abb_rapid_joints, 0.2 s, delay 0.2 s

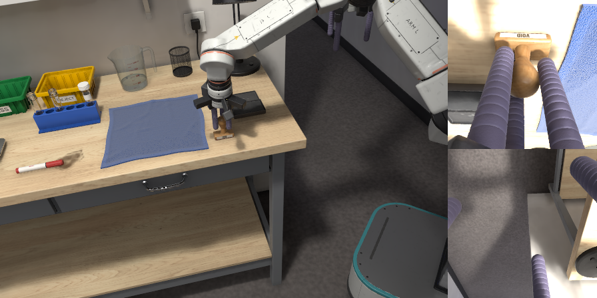R joints 137 22 79 104 99 107 -137, 434 23 1111, 0 0 -100, 0 100 0, 116. L joints 136 -12 -40 89 71 -76 -57, 658 388 950, 13 -12 -98, 50 86 -4, 29. Torso joints 634. Camera 97 1112 1605, 48 -61 -64, -83 -56 -9
T_ROB_R: MoveAbsJ [136.8,22.3,78.8,104.3,99.3,106.9,-137.2], vmax, fine, tool0;
T_ROB_R: g_MoveTo 116.0;
T_ROB_L: MoveAbsJ [135.6,-12.1,-39.6,88.8,71.3,-76.1,-56.7], vmax, fine, tool0;
T_ROB_L: g_MoveTo 29.4;
Set_torso [634.2];

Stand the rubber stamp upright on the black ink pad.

T_ROB_R: MoveAbsJ [136.8,22.4,78.8,104.4,99.4,106.9,-137.1], vmax, fine, tool0;
T_ROB_L: MoveAbsJ [138.0,-12.7,-39.2,88.1,70.2,-78.5,-53.6], vmax, fine, tool0;
T_ROB_L: g_MoveTo 19.9;
